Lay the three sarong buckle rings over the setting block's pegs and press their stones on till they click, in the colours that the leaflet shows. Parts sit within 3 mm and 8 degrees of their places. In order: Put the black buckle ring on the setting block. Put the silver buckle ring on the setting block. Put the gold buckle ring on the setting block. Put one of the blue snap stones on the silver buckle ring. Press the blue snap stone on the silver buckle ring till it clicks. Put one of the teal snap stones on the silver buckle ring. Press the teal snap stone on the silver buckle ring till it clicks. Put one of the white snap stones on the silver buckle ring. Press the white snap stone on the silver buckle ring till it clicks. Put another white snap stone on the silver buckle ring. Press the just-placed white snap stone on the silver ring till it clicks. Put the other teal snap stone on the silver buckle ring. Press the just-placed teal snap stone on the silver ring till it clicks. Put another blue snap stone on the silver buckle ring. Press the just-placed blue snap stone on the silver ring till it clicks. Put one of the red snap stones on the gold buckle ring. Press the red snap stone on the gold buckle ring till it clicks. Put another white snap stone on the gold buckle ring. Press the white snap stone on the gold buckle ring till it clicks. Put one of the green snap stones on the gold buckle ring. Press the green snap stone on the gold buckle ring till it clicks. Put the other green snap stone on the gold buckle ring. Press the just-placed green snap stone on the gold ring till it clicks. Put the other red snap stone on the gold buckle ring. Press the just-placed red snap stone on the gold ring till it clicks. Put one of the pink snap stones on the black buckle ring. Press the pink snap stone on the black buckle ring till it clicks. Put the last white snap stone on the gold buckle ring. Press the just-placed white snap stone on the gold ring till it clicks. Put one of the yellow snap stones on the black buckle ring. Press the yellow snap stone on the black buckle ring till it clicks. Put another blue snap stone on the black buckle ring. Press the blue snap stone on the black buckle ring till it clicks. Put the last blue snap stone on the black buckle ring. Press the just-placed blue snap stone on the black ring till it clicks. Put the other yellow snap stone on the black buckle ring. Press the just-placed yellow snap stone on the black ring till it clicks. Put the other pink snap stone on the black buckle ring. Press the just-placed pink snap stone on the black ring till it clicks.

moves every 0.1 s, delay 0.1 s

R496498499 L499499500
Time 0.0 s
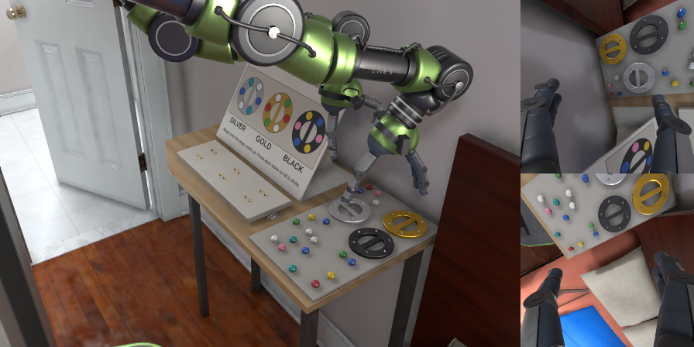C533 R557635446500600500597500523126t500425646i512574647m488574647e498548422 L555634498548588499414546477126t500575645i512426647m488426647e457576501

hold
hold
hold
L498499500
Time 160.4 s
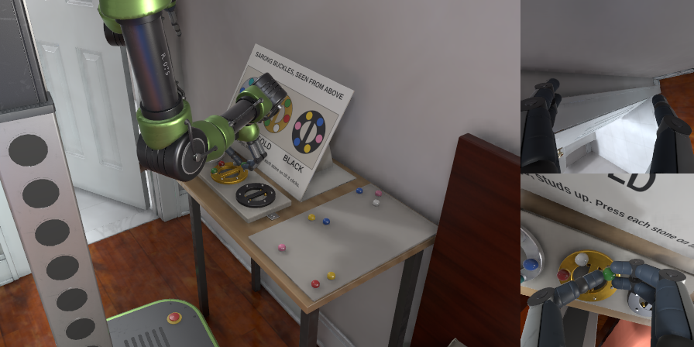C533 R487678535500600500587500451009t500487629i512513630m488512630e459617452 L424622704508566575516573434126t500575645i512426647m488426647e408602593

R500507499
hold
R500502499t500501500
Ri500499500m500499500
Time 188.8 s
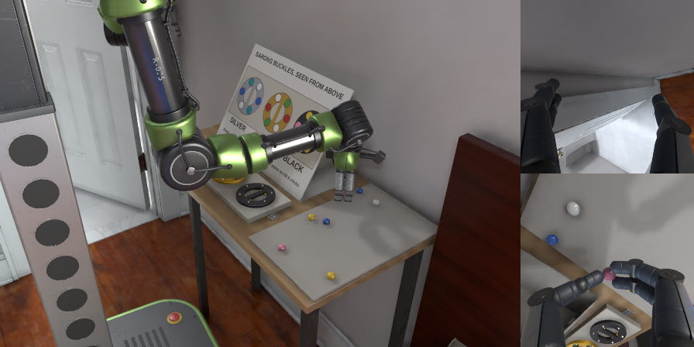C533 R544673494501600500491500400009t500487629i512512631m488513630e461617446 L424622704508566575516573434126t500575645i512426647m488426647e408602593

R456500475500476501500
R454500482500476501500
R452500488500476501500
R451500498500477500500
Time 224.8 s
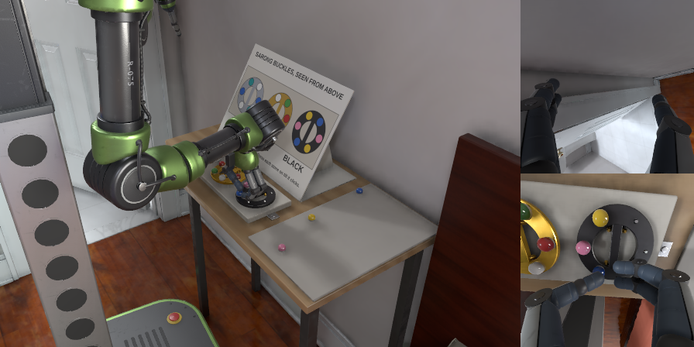C533 R488679506500600501570501428011t500488626i512516630m488516630e441616431 L424622704509566575516573434126t500575645i512426647m488426647e408602593

R499505497t500481510
R500499496t500479510m500503500
R505493495499502500500t500479510
R512488493499506500500t500481508
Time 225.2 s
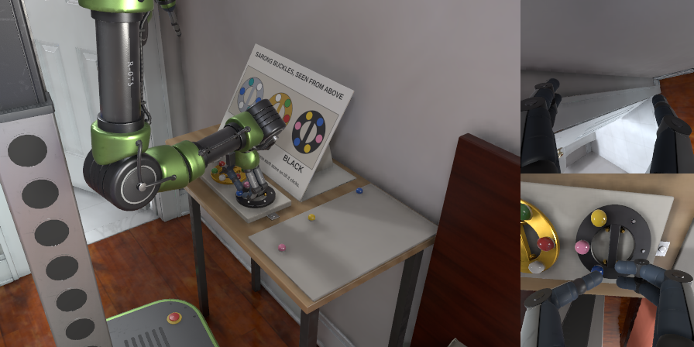C533 R489678505500600501570501428021t500481630i512518631m488519631e441616430 L424622704508566575516573434126t500575645i512426647m488426647e408602593

R525487489499511500500t500492503
R537486485500517500500t500508495
R547491481500520499500t500513493
R552495479500522499500
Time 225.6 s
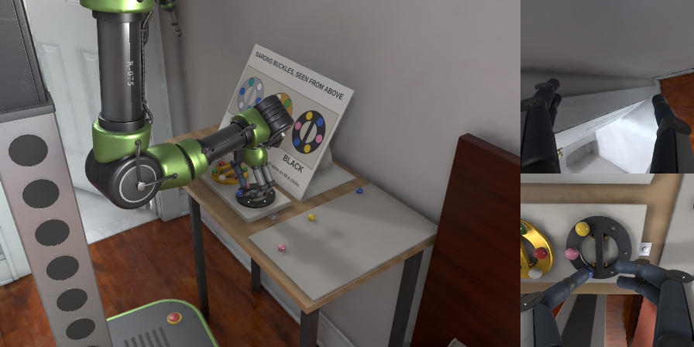C533 R497674502499600500560501420030t500472634i512519631m488519631e441616434 L424622704508566575516573434126t500575645i512426647m488426647e408602593

R553498479500523499500
R553499478500523500500t500502499
R553499479499524500500
R554499479499523499500
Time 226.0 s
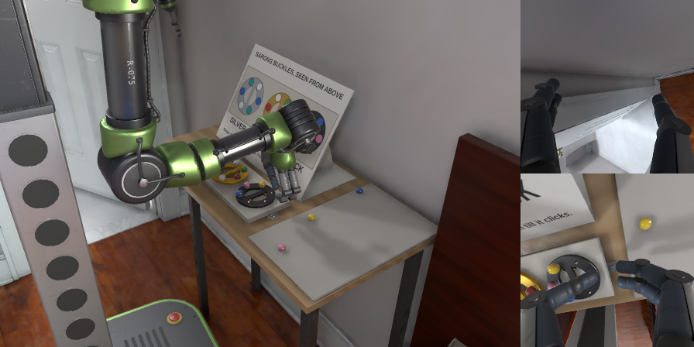C533 R515673496499600501537501407022t500479630i512519631m488519631e446617439 L424622704508566575516573434126t500575645i512426647m488426647e408602593

R554500482499523499500
R555500486500523499500
R555499494500524499500
R554499503500524499500
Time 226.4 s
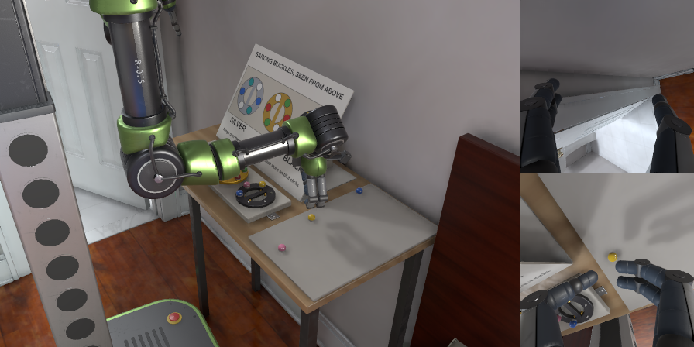C533 R533673490499600500511500401022t500479630i512519631m488519631e455617444 L424622704508566575516573434126t500575645i512426647m488426647e408602593

R551499515500523499500
R546499526500523499500
R539499537500523499500
R533500544500522499500
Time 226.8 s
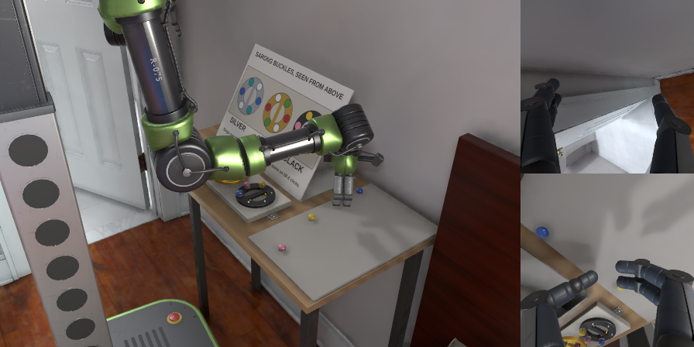C533 R549673496500600500484500401022t500479630i512519631m488519631e467616448 L424622704508566575516573434126t500575645i512426647m488426647e408602593

R528502547500518499500
R525505545501513499500
R520510538501508499500
R514515528
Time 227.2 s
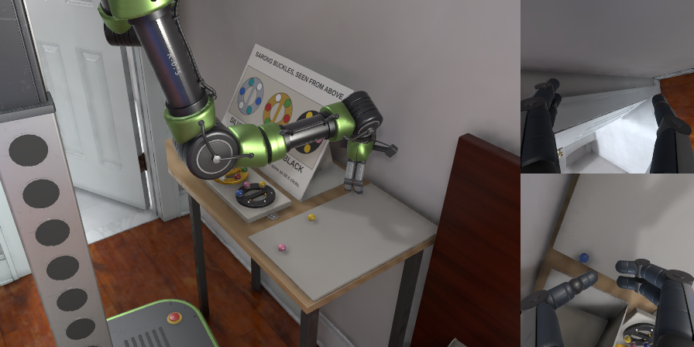C533 R559674511500600500465500406022t500479630i512519631m488519631e477613455 L424622704508566575516573434126t500575645i512426647m488426647e408602593

R508515516
R503513507
R501508501
R500505499
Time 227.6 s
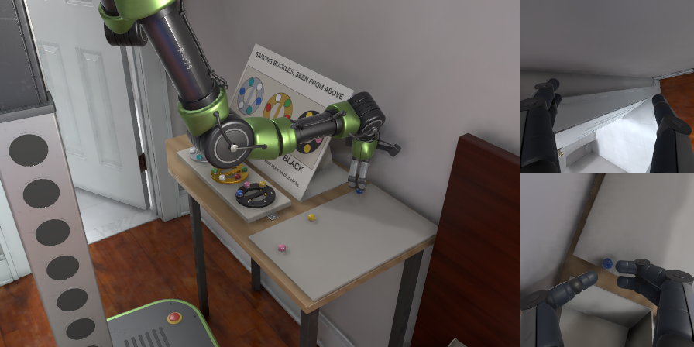C533 R562679517500600500463500407022t500479630i512519631m488519631e480612458 L424622704508566575516573434126t500575645i512426647m488426647e408602593

hold
hold
hold
R499500499
